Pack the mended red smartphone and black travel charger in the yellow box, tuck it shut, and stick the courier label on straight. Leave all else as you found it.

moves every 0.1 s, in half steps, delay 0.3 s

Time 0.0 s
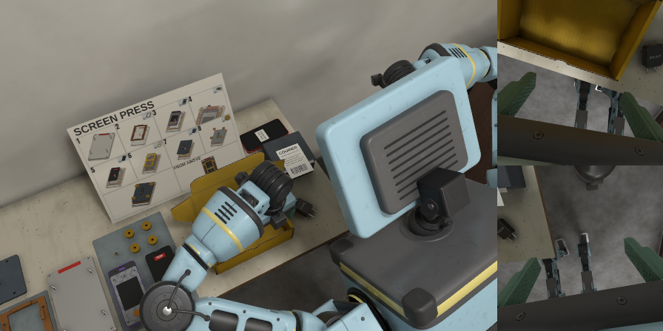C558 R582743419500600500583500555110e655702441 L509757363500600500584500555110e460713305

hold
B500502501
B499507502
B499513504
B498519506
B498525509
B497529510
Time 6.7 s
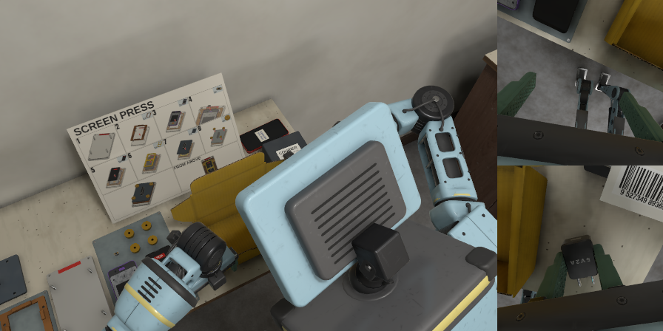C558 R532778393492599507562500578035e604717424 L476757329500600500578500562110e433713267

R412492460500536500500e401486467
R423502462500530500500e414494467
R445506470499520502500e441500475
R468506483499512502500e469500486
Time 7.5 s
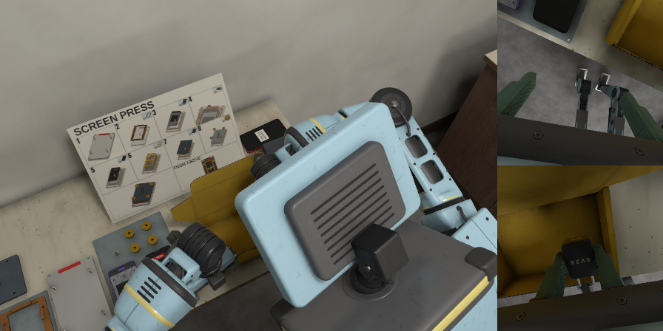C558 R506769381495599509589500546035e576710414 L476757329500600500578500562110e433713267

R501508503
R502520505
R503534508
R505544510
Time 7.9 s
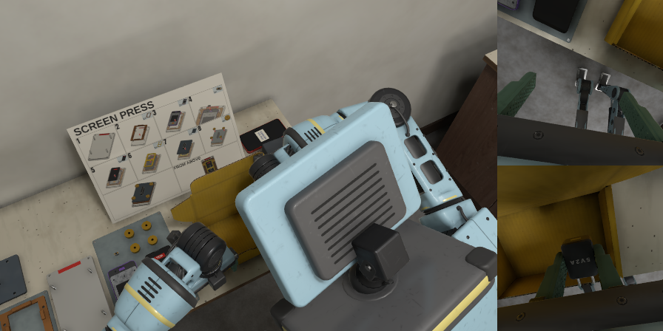C558 R507770381495599509589500546035e576710414 L476757329500600500578500562110e433713267

R503550508
R504548506
R503544503
R504538501
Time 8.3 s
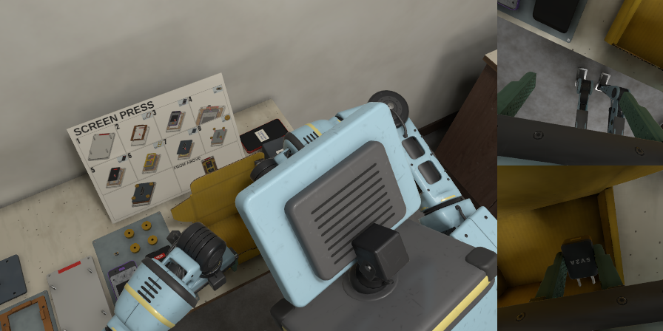C558 R507779383495599509589500546035e577715416 L476757329500600500578500562110e433713267

R502532501e499510502
R500524500
R500516500
R500510500
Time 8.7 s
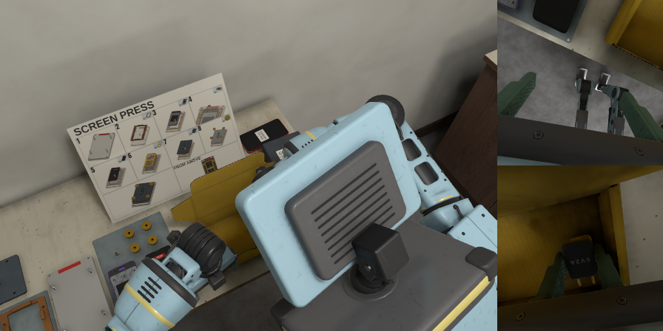C558 R508787384495599509589500546035e576720417 L476757329500600500578500562110e433713267

R500506500
hold
hold
hold
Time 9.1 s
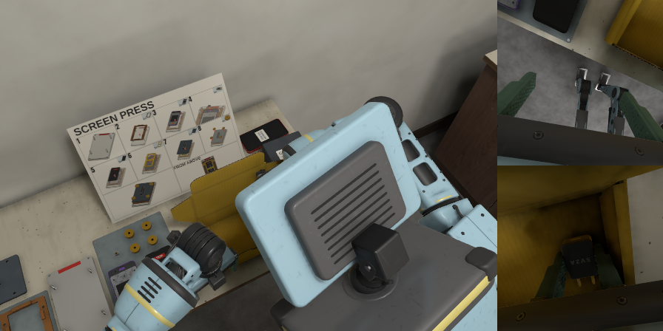C558 R508790383495599509589500546035e576721417 L476757329500600500578500562110e433713267

R500500500500500500510
R500500500500500500506
hold
hold
R500496500
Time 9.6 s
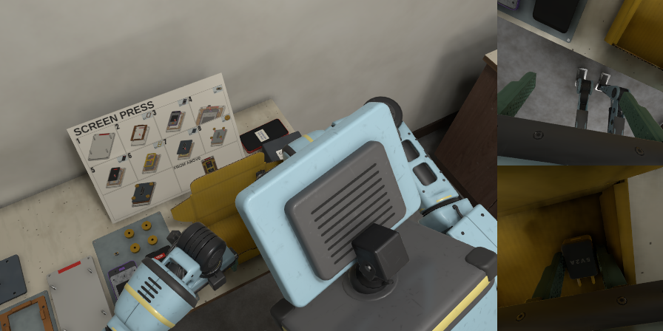C558 R508790383495599509589500546041e576721417 L476757329500600500578500562110e433713267

R500490500
R500472500
R500448500
R500424500
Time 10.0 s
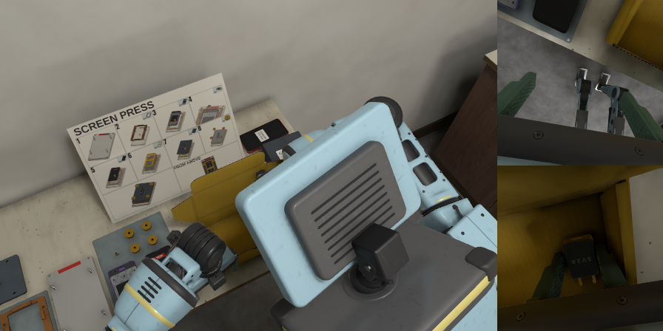C558 R508789383495599509589500546041e576720417 L476757329500600500578500562110e433713267

R500408500e510450491
R507416503500492500500e517452494
R521438512499478502500
R533460525501466503500
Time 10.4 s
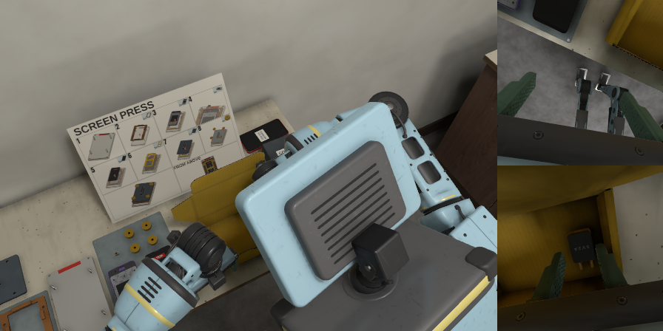C558 R508774384495599509589500546041e578713416 L476757329500600500578500562110e433713267

R543476533501462503500
R546484541501462503500
R549488546501462503500
R545490549501462503500
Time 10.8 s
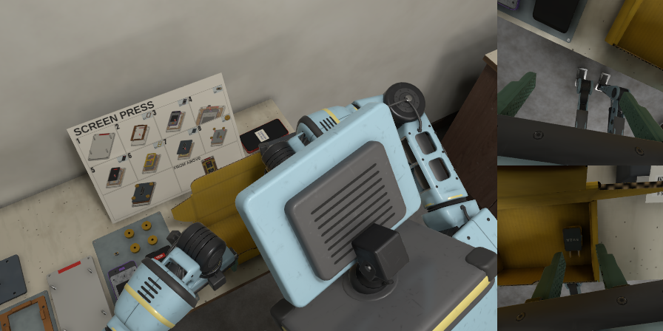C558 R514764388491599508577501564041e588709419 L476757329500600500578500562110e433713267

R542492552500464500500e565514514
R537494555500464500500e562514511
R532494557501462503500e557512507
R526496561501462503500
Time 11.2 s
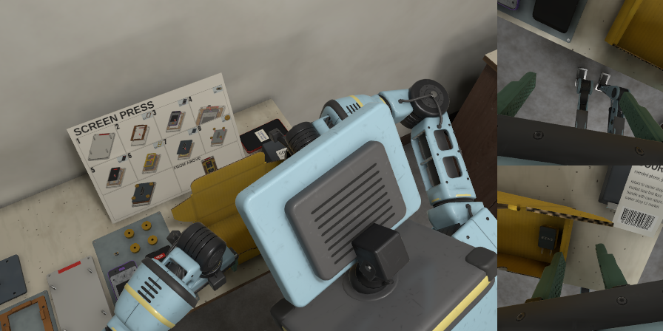C558 R524761399487599506556502583041e603713423 L476757329500600500578500562110e433713267

R521498564501462503500
R513500567501462503500
R507500571501462503500
R500500573501462503500
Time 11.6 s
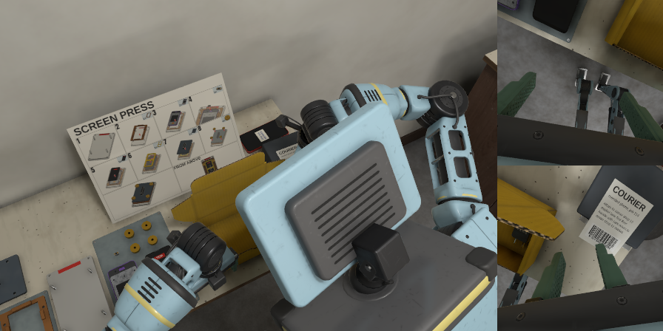C558 R530761412484599502530503595041e614716424 L476757329500600500578500562110e433713267

R493504574501462503500
R485508580503462503500e484510502
R477512583503462503500e471508502
R471516587501462503500e457508501
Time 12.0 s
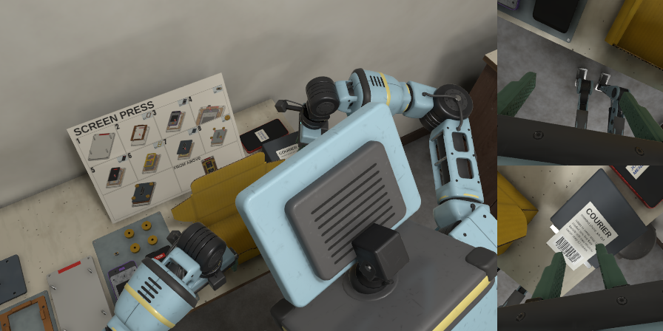C558 R531761428482598498501503600041e616720425 L476757329500600500578500562110e433713267

R466522588501464503500
R465526587503464503500
R466528583503466503500
R470526574503472503500
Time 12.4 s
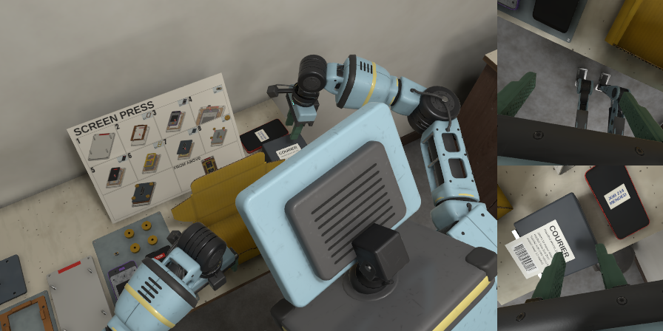C558 R525764447482598493473502596041e607723425 L476757329500600500578500562110e433713267

R477520555501480503500
R485514533501486503500
R492506514
hold
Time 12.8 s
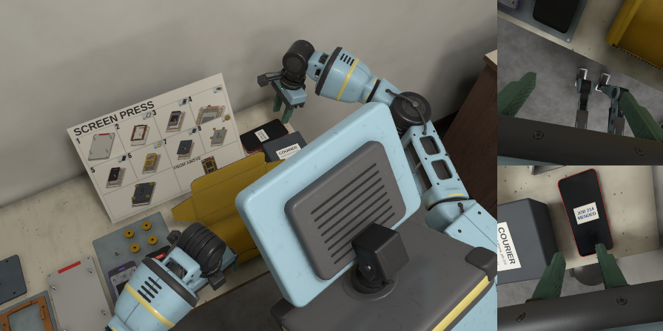C558 R519770462482598489454501589041e591726423 L476757329500600500578500562110e433713267

hold
R493508497500500500540
R487518495500500500540
R478534490500500500540
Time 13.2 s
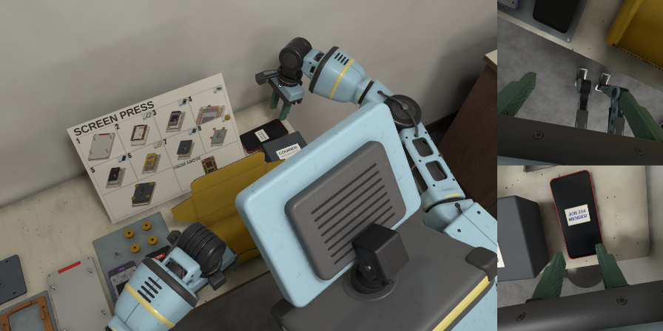C558 R519771464482598489451500587041e589726423 L476757329500600500578500562110e433713267

R472544485500500500536
R468550483
R472550485e481516495
R476544489
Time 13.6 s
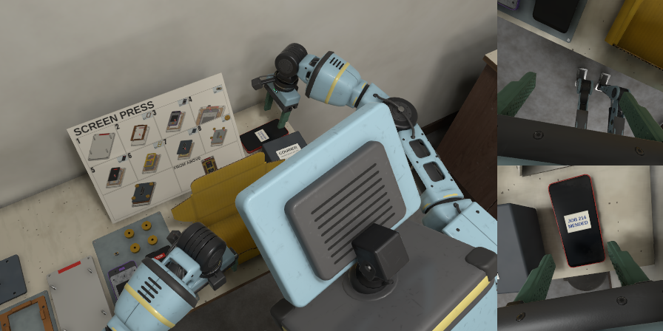C558 R514777462482598489451500587084e586730422 L476757329500600500578500562110e433713267

R486536492
R490530494
R494524498
R496516499
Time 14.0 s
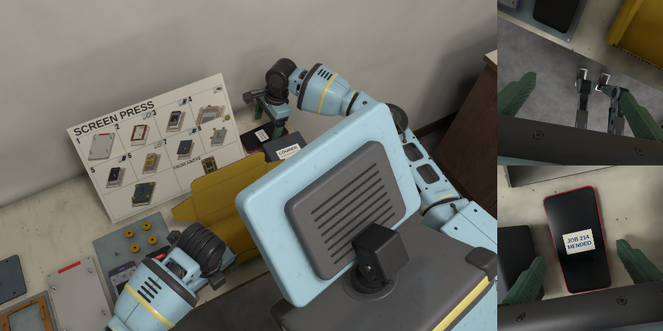C558 R509787459482598489451500587091e582734421 L476757329500600500578500562110e433713267

R498510499
hold
R500502500
hold
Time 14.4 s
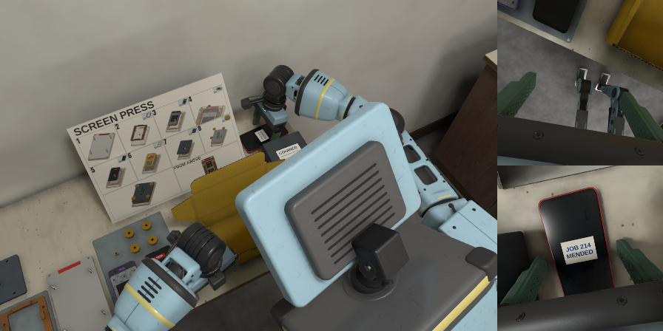C558 R508791459482598489451500587091e582736421 L476757329500600500578500562110e433713267

hold
R500500500500500500469
hold
hold
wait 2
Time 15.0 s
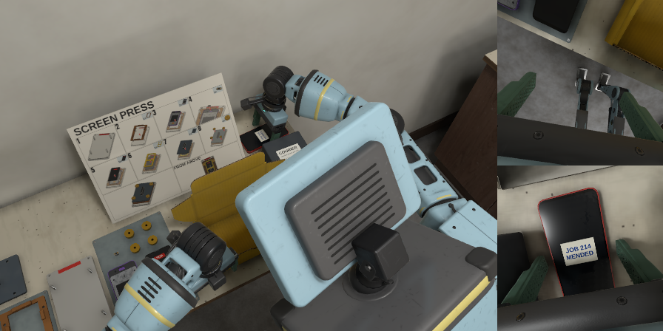C558 R508791459482598489451500587075e582736421 L476757329500600500578500562110e433713267

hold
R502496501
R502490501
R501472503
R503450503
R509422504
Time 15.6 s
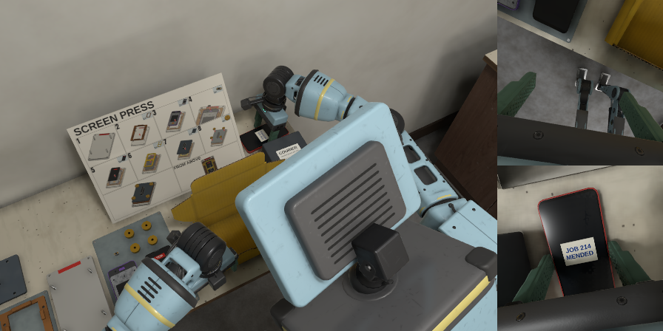C558 R508790459482598489451500587071e582736421 L476757329500600500578500562110e433713267

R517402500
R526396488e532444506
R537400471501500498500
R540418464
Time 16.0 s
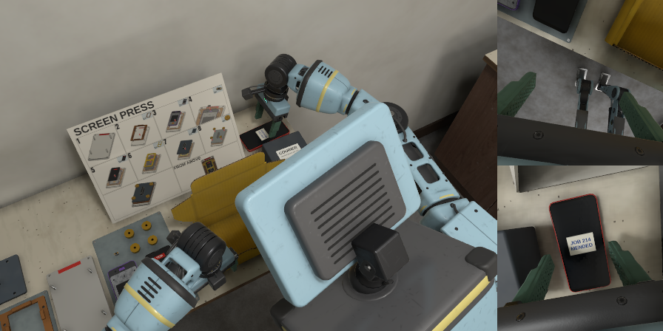C558 R510775460481598490451500587068e583728421 L476757329500600500578500562110e433713267

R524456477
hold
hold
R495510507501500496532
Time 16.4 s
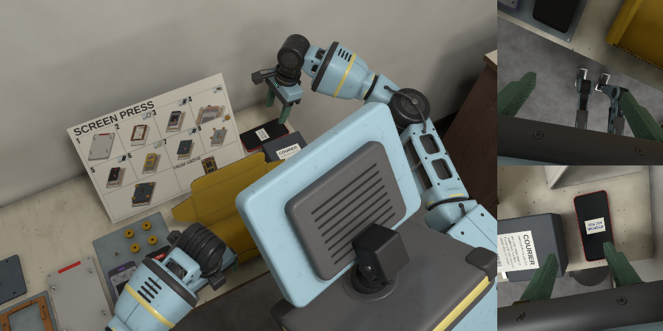C558 R517758454482598490451499587060e593720423 L477757329500600500578500562110e433713267

R492522514505502493500
R486540527505502491500
R478554535504502491500
R474564529504502491500
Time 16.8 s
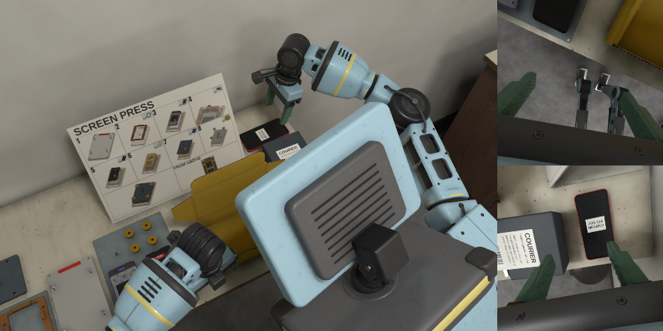C558 R516760456484598492452500588083e591721422 L476757329500600500578500562110e433713267

R472566517506500490500
R476558506505500491500
R484552496504502495500
R493558495
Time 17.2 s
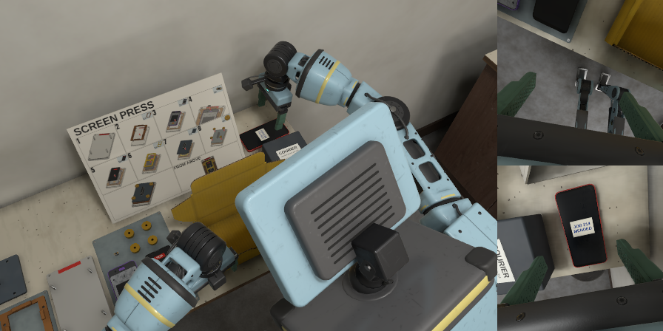C558 R511773461492599495452501588092e578726418 L476757329500600500578500562110e433713267

R496564499
R496556499
R496540499e498512499
R498522499
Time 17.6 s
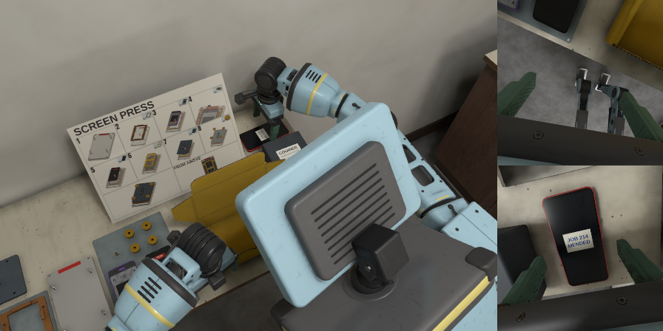C558 R509786461494600496453500588092e575732418 L476757329500600500578500562110e433713267

R500512500
hold
hold
hold
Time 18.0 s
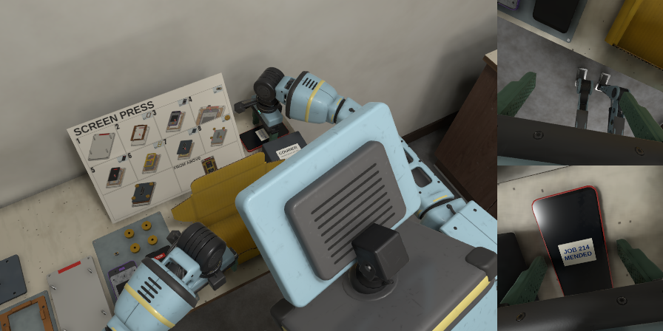C558 R509792460494600496453500588092e575734418 L476757329500600500578500562110e433713267

R500500500500500500468
hold
R500500500
hold
hold
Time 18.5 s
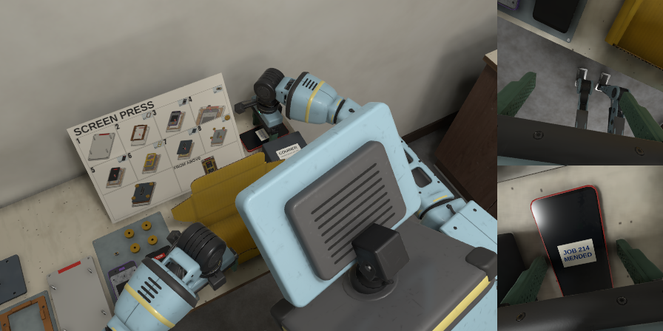C558 R509792460494600496453500588076e575735418 L476757329500600500578500562110e433713267

hold
R500496500
R500490500
R500472500
R502448501
R506422496
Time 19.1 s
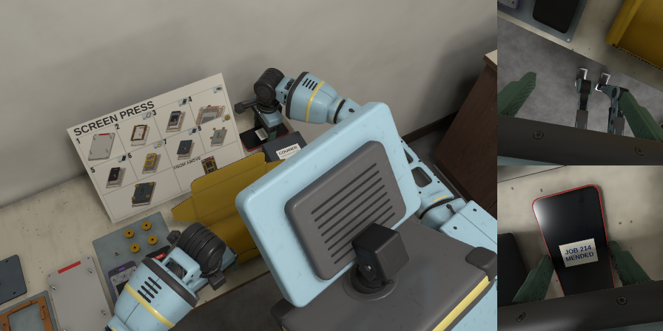C558 R509792460494600496453500588071e575734418 L476757329500600500578500562110e433713267

R511402487
R518394475
R527396463e549444512 Le500500500
R536402452e561448513
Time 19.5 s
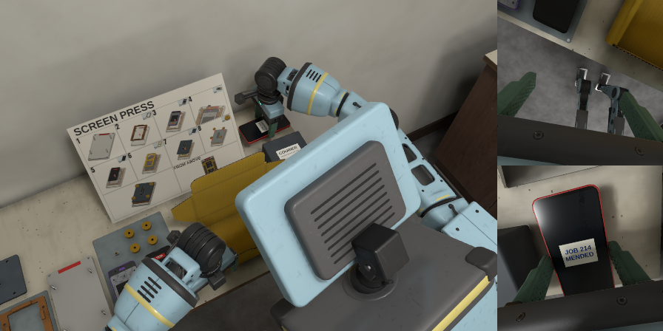C558 R510776459494600497453500588071e577727418 L476757329500600500578500562110e433713267

R542410441e564456512
R546422430499500497500e565462508
R549430422e564468505
R547440415e561474504
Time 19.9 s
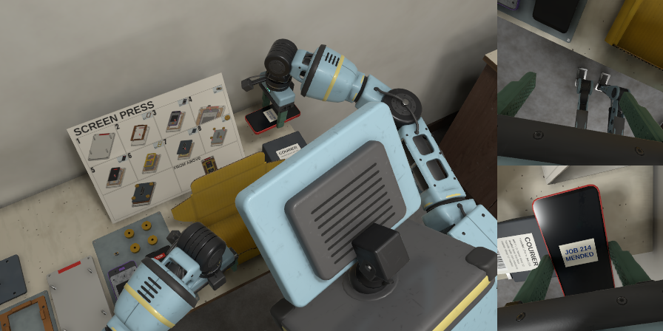C558 R517755449493600497453499588071e590716421 L476757329500600500578500562110e433713267

R548450409e559478501
R544462401e549482500
R540474395e541486499
R531486392e527486497
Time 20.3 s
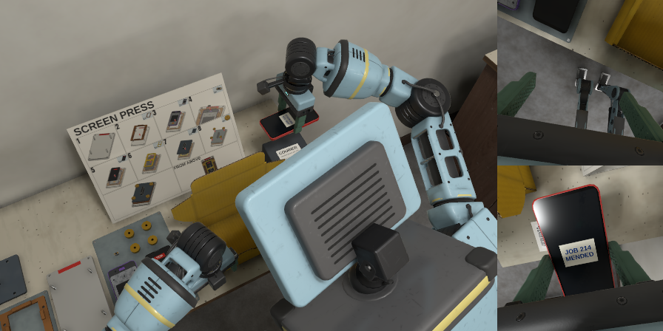C558 R527741432494600497453499588071e603710422 L476757329500600500578500562110e433713267

R519500388
R500518389498500499500
R481532394
R462544404498502499500e445498494
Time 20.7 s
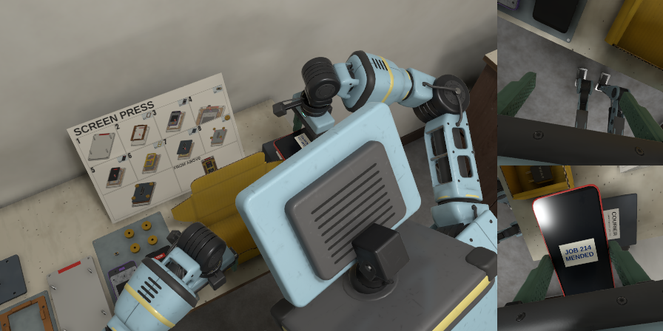C558 R534738408494600497453500589071e609707422 L476757329500600500578500562110e433713267

R445552415e431500491
R431556429e418504486
R420560441e410514483
R413560452e408520478
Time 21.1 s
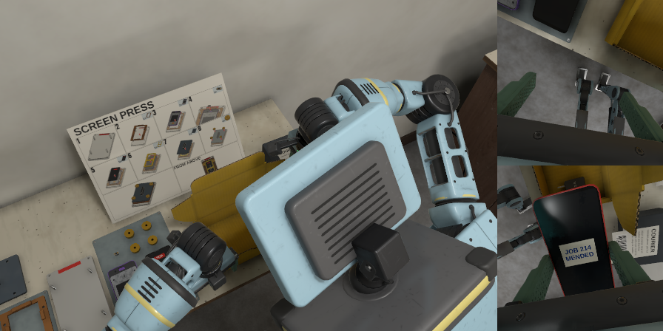C558 R526747388494600497454500589071e599706420 L476757329500600500578500562110e433713267

R411562459e410522472
R410560468
R412556473
R425546478
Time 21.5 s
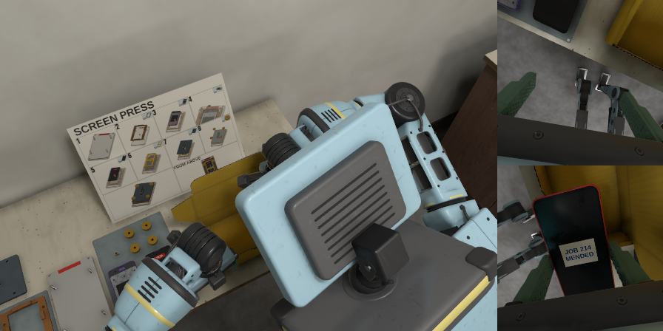C558 R508760377494600497454500589071e579710416 L476757329500600500578500562110e433713267

R446534486
R469518492
R486506497
hold
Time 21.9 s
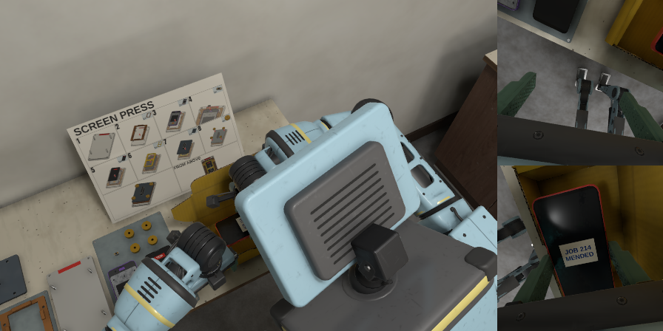C558 R493770372494600497454500589071e565716409 L476757329500600500578500562110e433713267

R500500500
hold
R500504500
R498512499
R494524498
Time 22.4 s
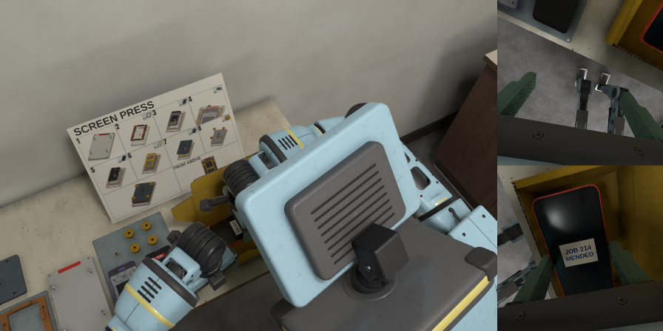C558 R491771372494600497454500589071e563716408 L476757329500600500578500562110e433714267

R493536497
R491544496e489516496
R490544494
R491538495
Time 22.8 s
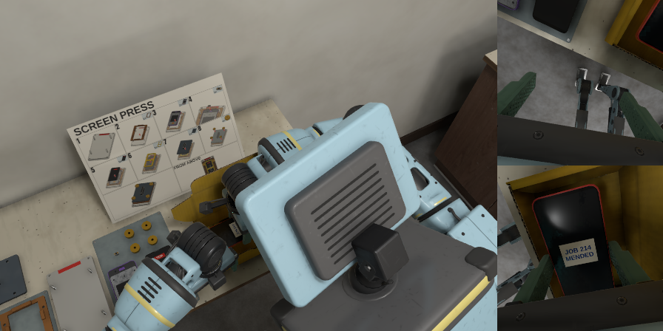C558 R490776371494600497454500589071e562719408 L476757329500600500578500562110e433714267

R493534495
R496530499
R498524499
R502520501
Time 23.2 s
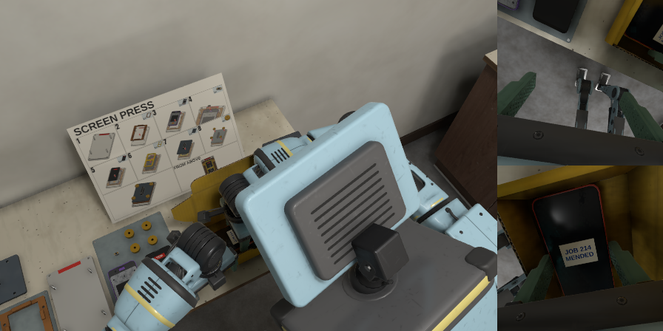C558 R488785370494600497454500589071e560724407 L476757329500600500578500562110e433713267

R506516502
R507512505
R507508505
R507506503
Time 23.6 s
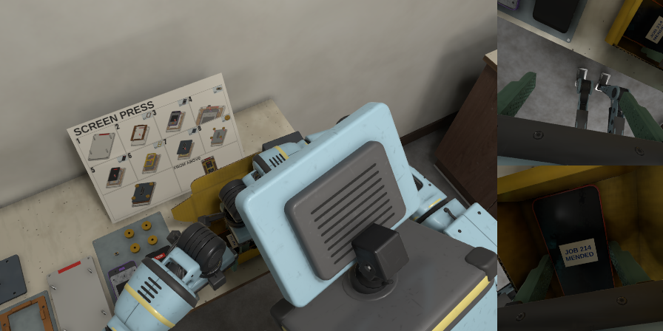C558 R489790370494600497454500589071e560726408 L476757329500600500578500562110e433713267

R504504501
R502504501
hold
hold
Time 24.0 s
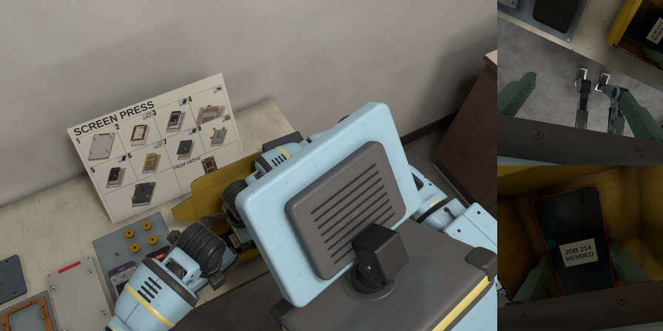C558 R490791371493600496454500589071e561727409 L476757329500600500578500562110e433713267

R500500500500500500500
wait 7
R500500500500500500510
R500500500500500500506
hold
hold
hold
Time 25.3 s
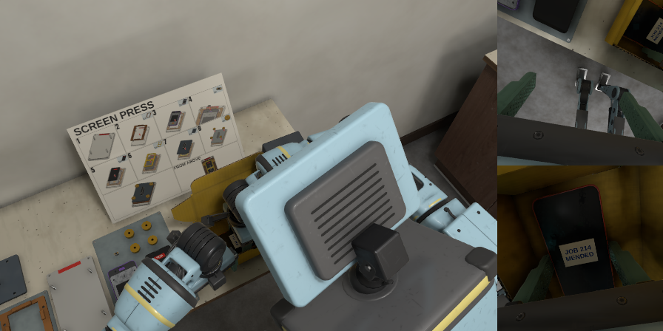C558 R490791371493600496454500589079e561727409 L476757329500600500578500562110e433713267

R502496501501500498500
R502486501
R500466500
R500446500
R500430500
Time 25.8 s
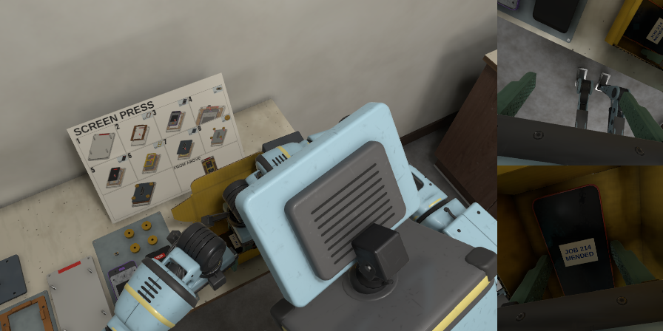C558 R490791371494600496454500589077e561727409 L476757329500600500578500562110e433713267

R503426499
R504434495e503458493
R509446488
R517446479
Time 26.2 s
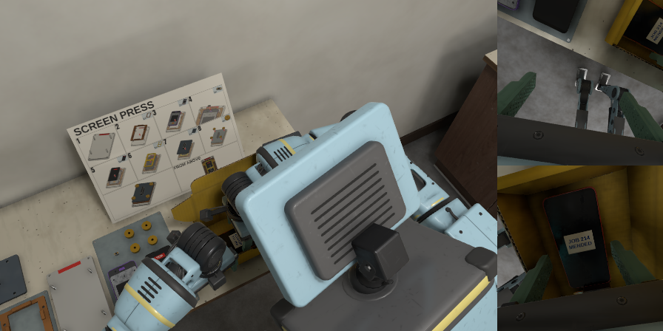C558 R490778371494600496454500589077e562720408 L476757329500600500578500562110e433713267

R523442474
R519452479
R511468487
R505484493501500498500
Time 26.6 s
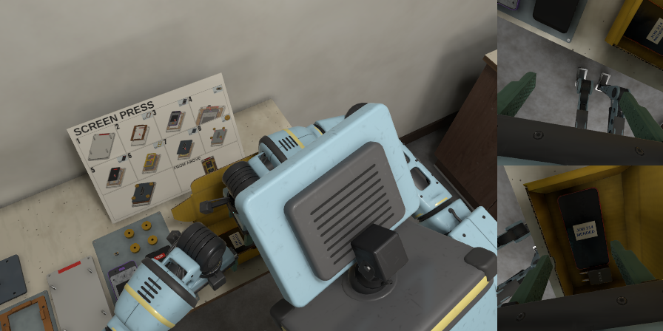C558 R493765368493600496454500589077e564713407 L476757329500600500578500562110e433714267

hold
hold
hold
hold
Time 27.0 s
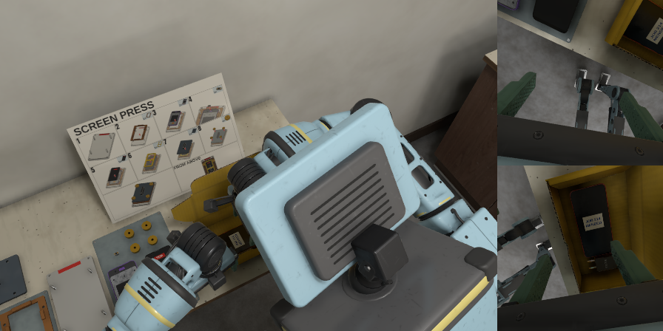C558 R495759365494600497454500589077e564710407 L476757329500600500578500562110e433714267

B497504497
B492510492
B486517486
B482524481
B478529477
